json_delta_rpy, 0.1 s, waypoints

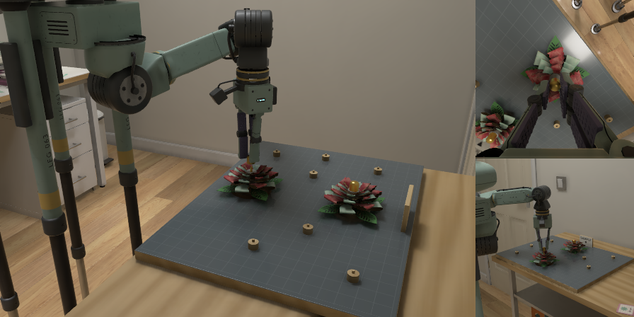R 547 3 106, 0 0 -100, -71 70 0, 16. Base. Camera 874 -784 449, -38 84 -39, 91 41 0

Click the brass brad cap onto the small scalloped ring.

{"arm": {"position": {"x": -0.3, "y": 0.7, "z": -3.2}, "rotation": {"roll": -0.4, "pitch": -0.1, "yaw": 0.1}, "grip": 0.00}, "base": {"forward": -0.1, "left": 0.0, "turn_left": 0.0}}
